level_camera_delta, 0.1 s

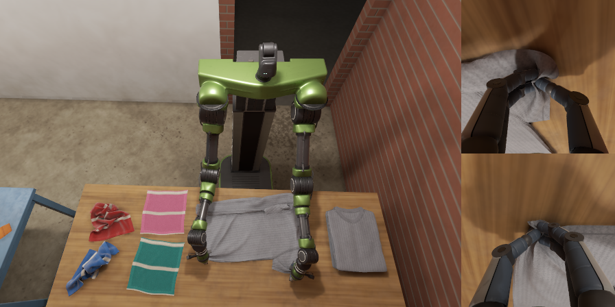R -140 1494 113, 0 100 -1, -30 1 95, 0, tips 0 -5 145, 12 6 147, -12 7 145. L 348 1498 33, 0 100 0, -44 0 -90, 0, tips 0 4 140, 12 -8 144, -12 -8 144. Base. Camera 2293, 0 89 46, 100 0 0

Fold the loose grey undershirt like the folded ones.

R500503503501500500500t500525484i500476488m500484492 L500504502500500500500t500485492i500513494m500513494 B500500500
